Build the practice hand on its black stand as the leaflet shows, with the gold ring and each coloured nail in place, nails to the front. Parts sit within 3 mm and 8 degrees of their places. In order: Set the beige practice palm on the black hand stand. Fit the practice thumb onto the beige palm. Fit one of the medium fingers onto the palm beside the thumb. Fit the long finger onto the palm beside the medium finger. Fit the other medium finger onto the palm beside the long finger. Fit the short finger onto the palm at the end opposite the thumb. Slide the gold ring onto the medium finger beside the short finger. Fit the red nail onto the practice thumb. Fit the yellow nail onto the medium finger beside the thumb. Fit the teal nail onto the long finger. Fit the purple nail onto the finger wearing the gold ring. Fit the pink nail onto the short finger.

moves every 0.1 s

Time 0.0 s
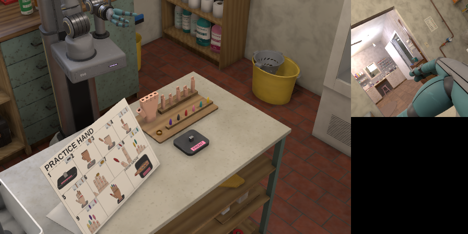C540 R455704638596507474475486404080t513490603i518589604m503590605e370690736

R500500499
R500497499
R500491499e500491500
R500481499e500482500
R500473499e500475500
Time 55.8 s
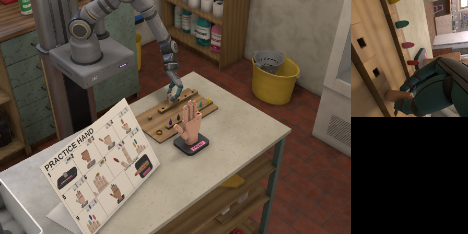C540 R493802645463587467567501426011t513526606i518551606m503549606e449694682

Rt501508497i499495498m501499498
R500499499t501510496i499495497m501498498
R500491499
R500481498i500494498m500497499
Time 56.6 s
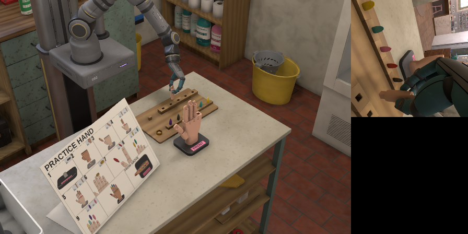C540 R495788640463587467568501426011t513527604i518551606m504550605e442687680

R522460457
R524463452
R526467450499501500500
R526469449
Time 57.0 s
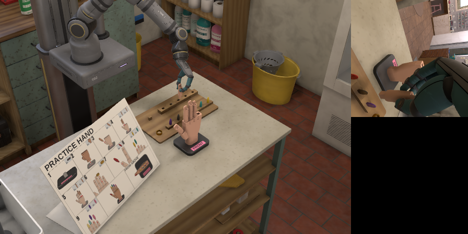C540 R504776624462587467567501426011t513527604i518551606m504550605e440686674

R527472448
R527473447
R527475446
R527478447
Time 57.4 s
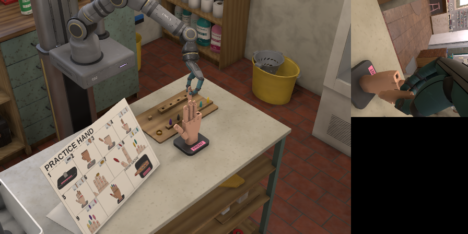C540 R513767606462586467567501425011t513527604i518551606m504550605e444692666

R525486452
R521496459
R514507473
R508514485
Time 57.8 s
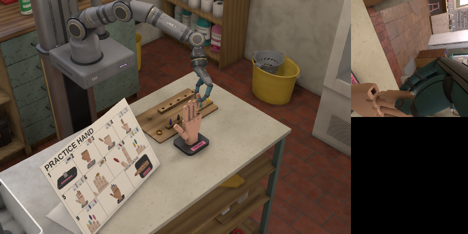C540 R520766593462586467567501425011t513527604i518551606m504550605e449703659

R503513494
hold
hold
hold
hold
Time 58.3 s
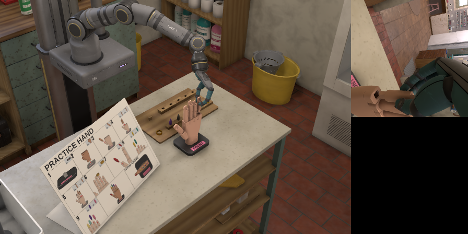C540 R520768592462586467567500426011t513527604i518551606m504550605e450705658

R498500500499499499500
R497502500499498498500
R497503501499497497500
R497504501
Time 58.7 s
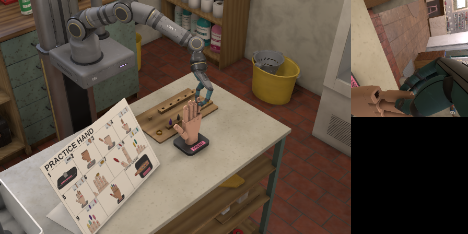C540 R520769593465587465568498427011t513527604i518551606m504550605e449703658

R497507500500498498500
R498509499
R499512499
R500512500500500500500e501505497
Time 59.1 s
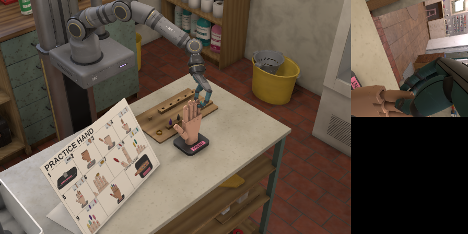C540 R519772593467587464569497428011t513527604i518551606m504550605e449703658

hold
hold
R499501499t501507498
hold
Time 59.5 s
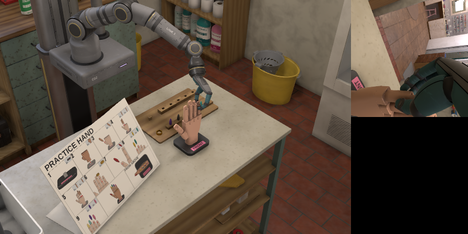C540 R520774593466587464569497428011t513527604i518551606m504550605e449704658

hold
hold
Rt501506499i500495499
Rt500502500i500498500m500499500
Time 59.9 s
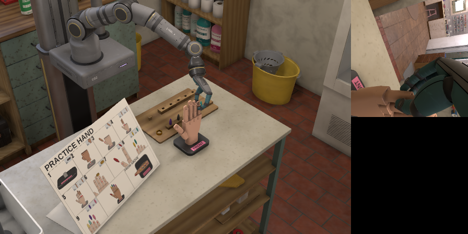C540 R520774593466587464569497428011t513527604i518551606m504550605e449704658

Rt500499500i500501500m500501500
R499500500i500502500m500502500
Rt500498500i500502500m500502500
Rt500498500i500503500m500503500
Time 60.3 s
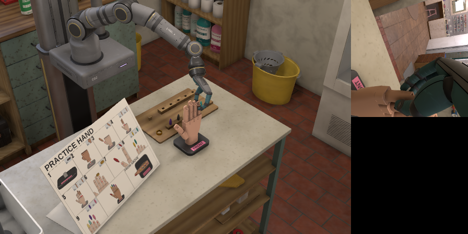C540 R520774593466587464569497428015t513525604i518553606m504552606e449704658

Rt500497500i500503500m500503500
Rt500498500i500503500m500504500
hold
Rm500501500
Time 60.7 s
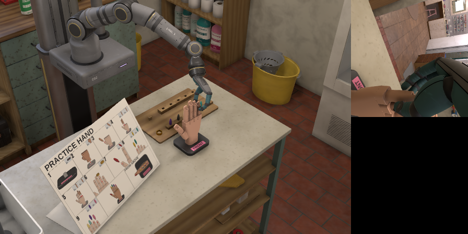C540 R520774593466587464569497428021t513523604i518556606m503556606e449704658

R499498499t500498500i499501499m500502500
R499489499t500493500i499507499m500507499
R498477499t500493500m500507500
R495462500i500505500
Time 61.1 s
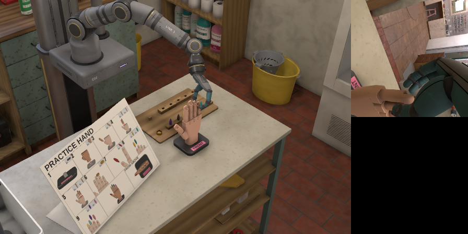C540 R519770593467587464569497428032t513517604i517562605m503562605e448703658

R490454501502500498500
R480459502504500496500
R471473504506500494500
R461496505510501491500
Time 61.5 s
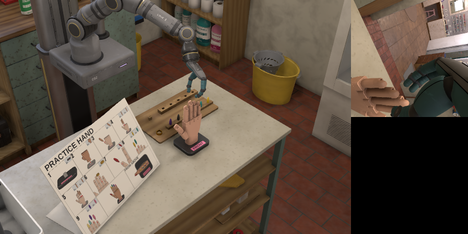C540 R513758594471590468569497428035t513516604i518563605m503563606e441692659

R454517506513501489500
R449532505516502487500
R449540506516502486500
R451544506516502486500
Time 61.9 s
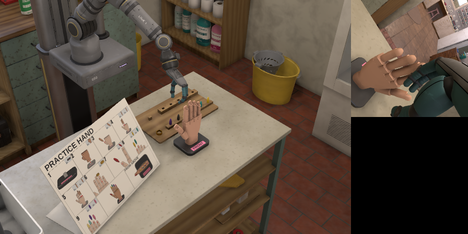C540 R497769596485598485568499426035t513516604i518563605m503563606e429683659

R453548506514501487500
R459552505512501489500
R465556504509501492500
R475559504507500495500
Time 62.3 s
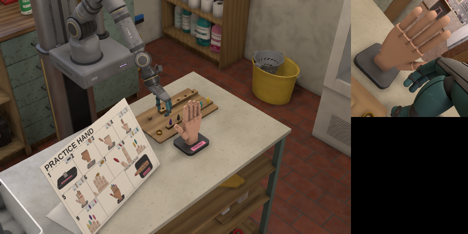C540 R483787599498600498567500426035t513516604i518563605m503563606e427682658

R482559503504500497500
R489549501
R494537500
R498521499
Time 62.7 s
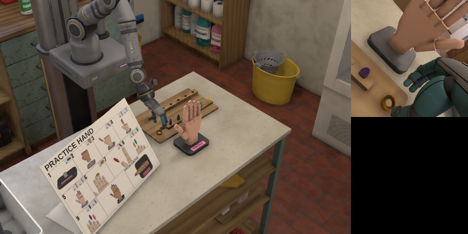C540 R480803599500600501567501426035t513516604i518563605m503563606e439692658

hold
hold
hold
hold
R500509500t500503500i500499500m500499500
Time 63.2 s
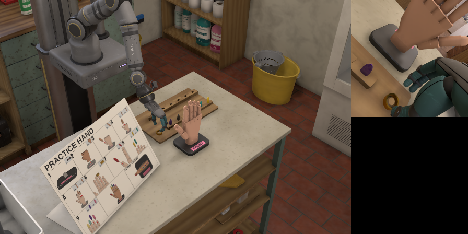C540 R480804599500600500567500426035t513516604i518563605m503563606e442694658

R501517500t500506499i500497499m500497499
R501522501t500502500i500499500m500499500
R501520500t500499500m500499500
R500513500
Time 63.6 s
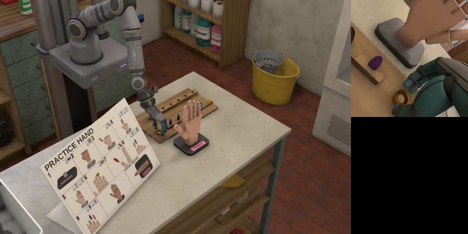C540 R480811600499600500567501426031t513518604i518562605m503562605e445698658

hold
hold
Rt500502500i500498500m500497500
Rt500504500i500495500m500495500
Rt500504500m500495500
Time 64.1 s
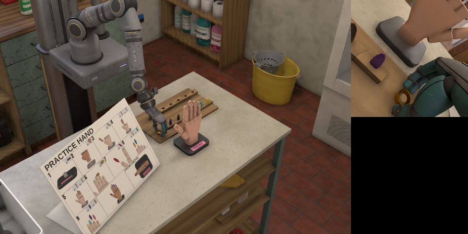C540 R480812600500600500567500426028t513519604i518560605m504559605e446700658

Rt500504500i500495500m500495500
Rt500504500i500495500m500495500
Rt500501500i500495500m500497500
Ri500499500m500499500
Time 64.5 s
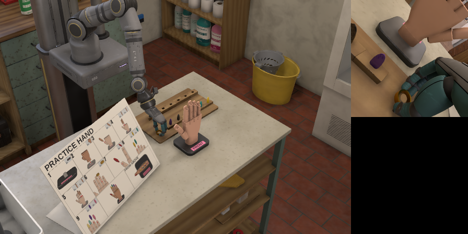C540 R480812600500600500567500426021t513521605i518555605m503555606e446700658

Rt500505499i500498499m500498499
R499499499t501507499
R499490499i500497499m500497499
R500478499t500505499i500498500e490484504
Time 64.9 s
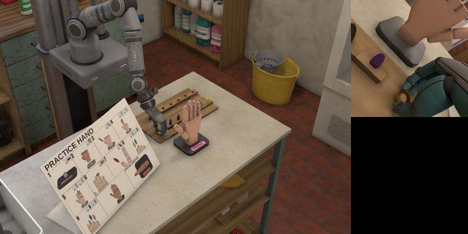C540 R480812600500600500567500426020t513522605i518555605m503555605e446699658

R503462499t500504499e479472504
R506450498
R511443496m500498499
R516440494
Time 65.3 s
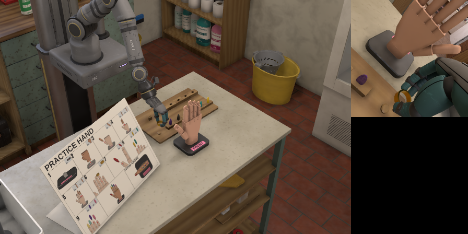C540 R482799599500600500567500426020t513522604i518555605m503555606e436689658

R524440491t500505499
R529440488t500506499i500497499m500497499
R534442487
R538446487
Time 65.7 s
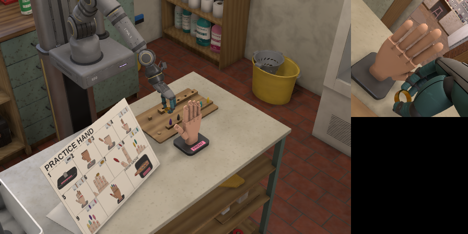C540 R491777596499600500567500425020t513522605i518554605m503555605e420683650

R540449488t500505499
R541451488t499504499i500498499m501498499
R539454488
R538461488
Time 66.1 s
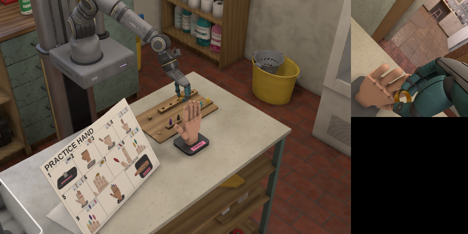C540 R505760591499600500567501426020t512522605i518554605m504555605e421687646

R532478489t500505499m500498500
R526497491
R516512495
R508519497
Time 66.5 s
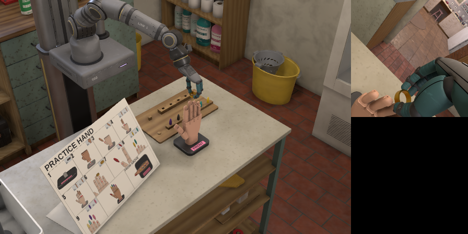C540 R515756588499600501567501426020t512522604i518554605m504555606e428693643

R502515499
hold
hold
R499501500500501500500
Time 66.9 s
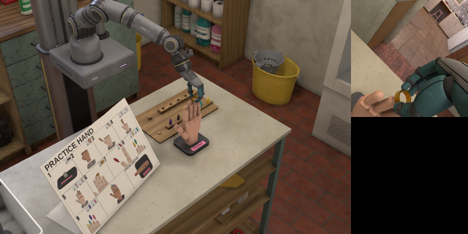C540 R515760588500600500567501426020t512522604i518554605m504555606e429694643

hold
hold
hold
R500500500499500501500
R501501500497500503500
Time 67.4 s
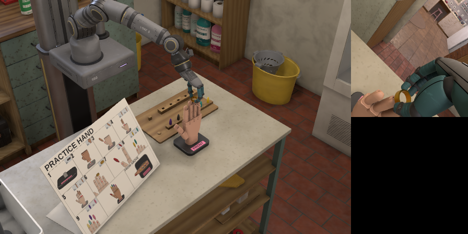C540 R515760588499600500566501425020t512522604i518554605m504555606e429694643

R501502500497500504500t502505499i499499500m500497499
R501504500497500504500
R501507501
R500511500
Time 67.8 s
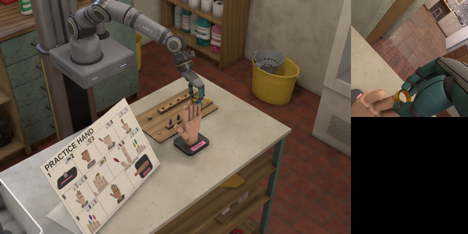C540 R515761588495600497566501425020t514522604i517555605m503555606e431695644

R500515500
R499517500t499504499i500497500
R499522500
R499526500
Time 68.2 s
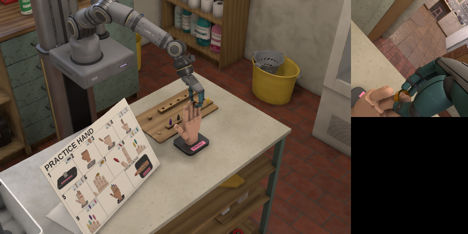C540 R515767588495600497566501425020t514522604i517555606m503555606e433697644

R500529499
R499528499
R499523500
R499517500
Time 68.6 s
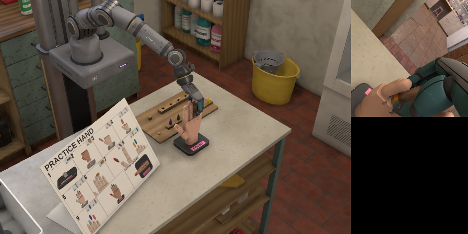C540 R516777588495600497566501425020t513522604i517554606m503555606e435700643

hold
hold
hold
hold
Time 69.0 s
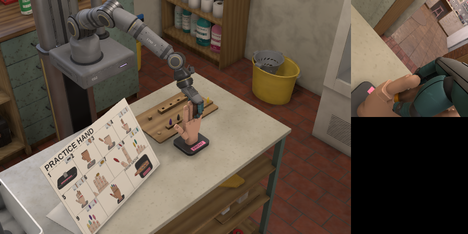C540 R515779588495600497566501425020t513522604i517554606m503555606e435701643

R500500499t499502500i500499500m500499500
Rt500499500i500499500m500499500
Ri500501500m500501500
Rt500499500i500502500m500502500
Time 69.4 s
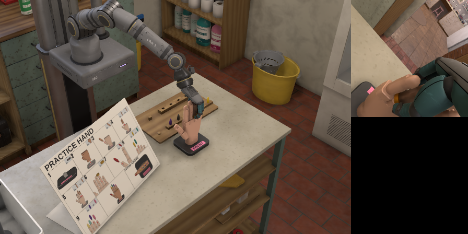C540 R516779588495600497566501425022t513520605i518555606m503555606e436701643

Rt500498500i500503500m500503500
Rt500497500i500503500m500503500
Ri500505500m500504500
Rt500499500i500503500
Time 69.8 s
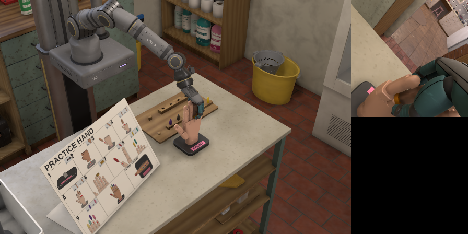C540 R516779588495600497566501425028t513518605i518559606m503559606e436701643

hold
Rt500501500m500500499
R499495500t500498500i500503499m500503499
R499487500
R499476500
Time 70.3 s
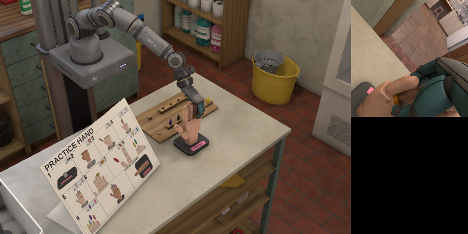C540 R515778588495600497566501425033t513517605i518562605m503562605e435700643

R500466500i500501500
R500461500
R500458499
R500461500
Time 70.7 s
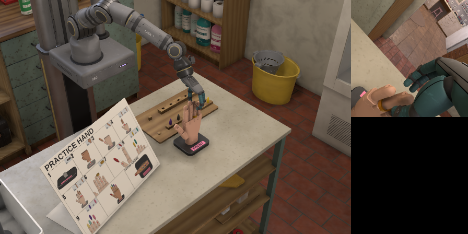C540 R516766588495600497566501425035t513516605i518563605m503563605e433696644

R499467499
R499477500e495496500
R499487499e496499498
hold
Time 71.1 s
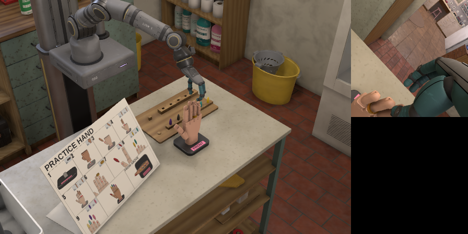C540 R515757588495600497566501425035t513516605i518563605m503563605e431694645

hold
hold
hold
Rt500497500i500504501m500496499
Rt500489501i498512502m500484489
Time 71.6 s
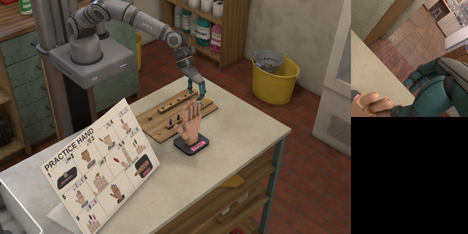C540 R516756588495600497566501425036t513515605i518566606m503561604e431694644

Rt500480500i497518500m501477476
Rt500478499i496519498m502479463
Rt500483498i497514497m502489472
Ri498508498m501496485
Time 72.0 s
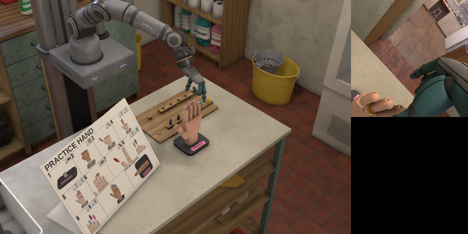C540 R516756588495600497566501425058t513492604i513587604m505537567e431694644

Rm500499494
Rm500500496
hold
R499499501t500507501i500498501
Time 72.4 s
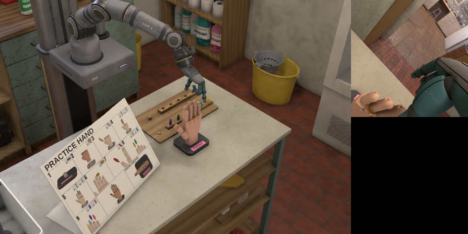C540 R516756588495600497566501425060t513490603i513589604m505537563e431694644

R499494505499500500500t500513501i500492501
R498491511498500501500t500515501i500489501
R496500524495501502500t500513500i500488500
R493514535492502504500t500512500i500492499
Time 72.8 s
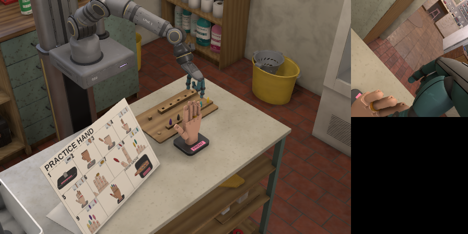C540 R515755591494600494566500425039t513505605i513577606m505537563e430691647

R492529545489503505500t500514500i500491499
R491538549487503507500t500515500i500488500
R491543550487504507500i500487500
R491546549487504507500t500509500i500488500
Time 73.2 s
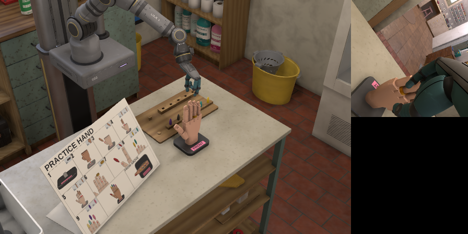C540 R512769609485597479563493423015t513521605i513562605m505537563e434686659

R491549546488504506500t500502500i500489500
R492553542489503505500t500503500i500495500e527517518
R493557534492502504500t500500499
R495557525495501502500t500504499i500496499m500500499
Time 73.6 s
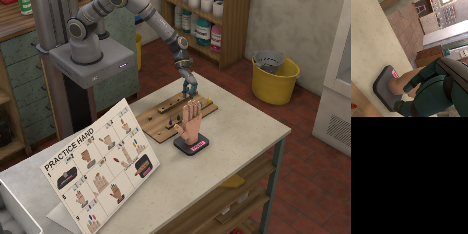C540 R509787623479592468561487422009t513524604i513555605m505537563e443691666

R496550515t500501500i500498500m499500500
R498539507t500502500i500497500m500500499
R499523502t500504499i500496499m500500498
R499511500500500500500t500501500i500499500m501500500
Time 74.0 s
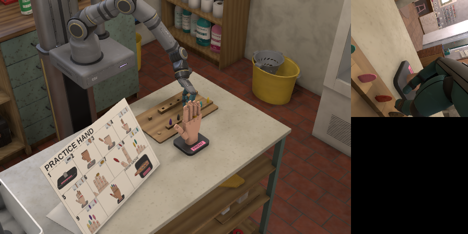C540 R509799625478592467561486422003t513528604i513551605m505537561e450699667

Rt500499500i500502500m500500501
hold
hold
R500505500
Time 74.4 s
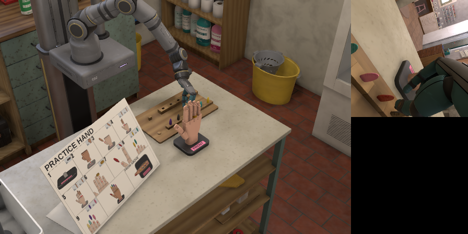C540 R508800626478592467561486422006t513526604i513553605m505537562e450699667

R501511500
R501515500
R500515499
R499510499
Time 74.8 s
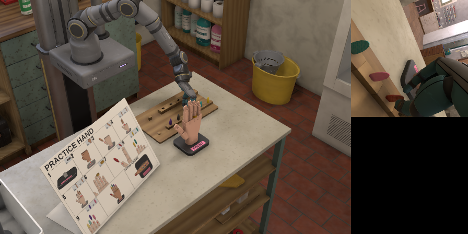C540 R509804626478592467561486422006t513526604i513553605m505537562e452702667

R499505499
hold
Rt500501500i500499500
Rt500503500i500497500
hold
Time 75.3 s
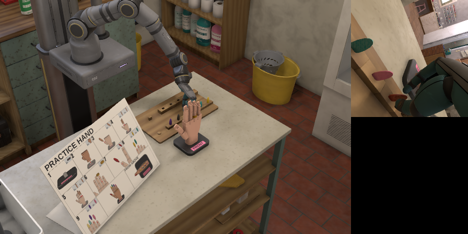C540 R509805626478592467561486422004t513527604i513552605m505537562e452703667

Rt500503500i500497500
Rt500503500i500496500
hold
Rt499503500i500496500
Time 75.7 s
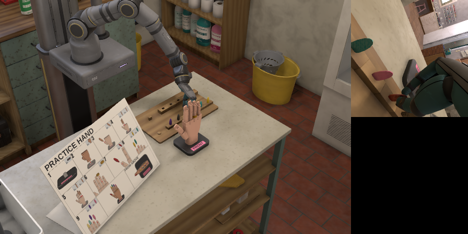C540 R509805626478592467561486422000t513531604i513548605m505537562e452703667

Rt500503500i501496500
Ri501496500
Rt500499500i500499500
Rt500503499i500496498m500500499
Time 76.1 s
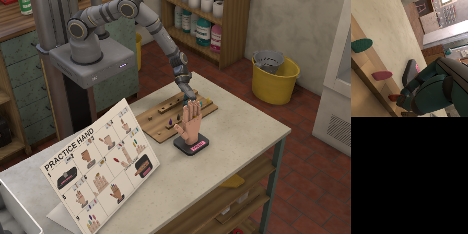C540 R509805626478592467561486422000t513531604i514546606m505537562e452703667

Rt500505498i500495498m500500497
R499498500t501506498
R499490499m500500497
R499479497m500500497
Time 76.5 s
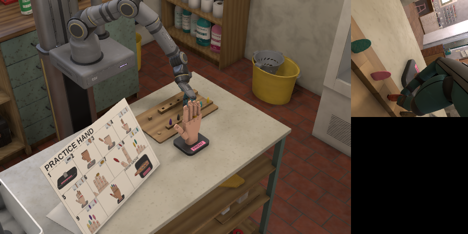C540 R509804626478592467561486422000t513532604i514545605m505537559e452703667

R497466489501500499500
R494458479503500497500t500504499m500500498
R490455466505500495500
R486456456507500493500
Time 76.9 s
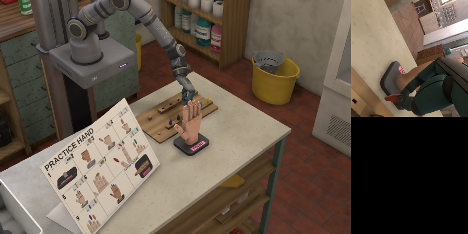C540 R507790618482594470561487422000t513532604i514545605m505537557e445694665

R484459449509500491500
R483462445510500489500
R483465443512500487500
R482468442513500486500
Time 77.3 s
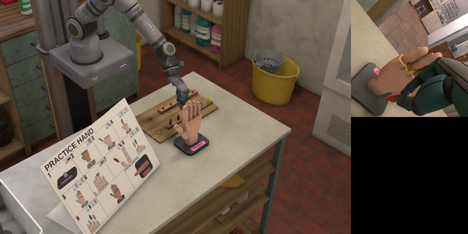C540 R502778600494598482559489420000t513532604i514545605m505537556e434686659

R482470442513500485500
R482471441513500485500
R483475439512500486500
R482479439511500487500
